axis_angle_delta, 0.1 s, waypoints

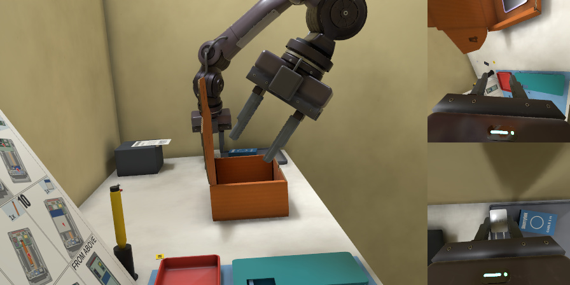R 443 -563 28, 2 -34 -94, -100 -3 0, 37. L 371 48 160, 59 -1 -81, -76 35 -55, 48. Base. Camera 417 639 278, 2 -98 -19, -100 0 -8

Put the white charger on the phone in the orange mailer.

right position: 0.0 0.0 1.0; rotation: -0.95 0.01 0.32 0.4; gripper: 2.9
left position: 0.0 0.0 0.0; rotation: -0.58 -0.10 0.81 0.5
base: 0.0 0.0 0.0
